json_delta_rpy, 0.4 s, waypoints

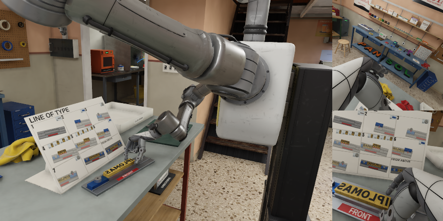R 492 -62 44, 14 43 -89, 96 -30 1, 24, tips 14 22 134, 17 78 135, 7 47 73, -11 46 64. L 582 101 588, 43 -70 -57, -80 -59 11, 104, tips 9 10 133, 25 -112 135, 6 -113 135, -11 -113 131. Base. Camera 59 791 542, 30 -91 -27, -94 -33 4

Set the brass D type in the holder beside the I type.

{"right": {"position": {"x": 0.7, "y": -1.9, "z": 14.0}, "rotation": {"roll": 0.1, "pitch": 0.3, "yaw": 0.4}, "grip": 0.24, "thumb": {"thumb_x": -0.2, "thumb_y": -0.9, "thumb_z": 0.0}, "index": {"index_x": 0.0, "index_y": 0.6, "index_z": 0.0}, "middle": {"middle_x": 0.0, "middle_y": -0.1, "middle_z": 7.0}, "ring": {"ring_x": 0.0, "ring_y": -2.3, "ring_z": 6.4}}, "left": {"position": {"x": 0.0, "y": -0.9, "z": 0.1}}, "base": {"forward": 0.2, "left": -0.2, "turn_left": 0.0}}
